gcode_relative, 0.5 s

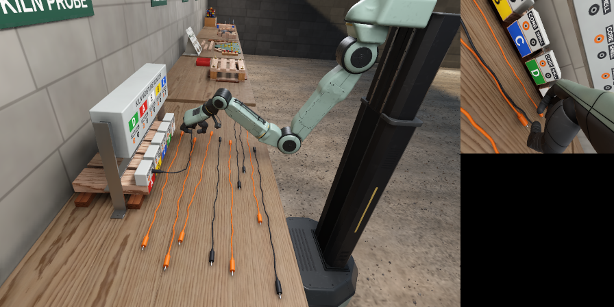R 674 -148 49, 1 -48 -88, 100 3 0, 9, tips 22 36 129, 23 77 131, 8 52 89, -13 48 79. Base. Camera 535 939 622, -3 -85 -53, -100 0 6

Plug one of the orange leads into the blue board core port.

G91 G1 X0.3 Y-4.7 Z-19.7 A13.0 B0.2 C-1.1 S9.4
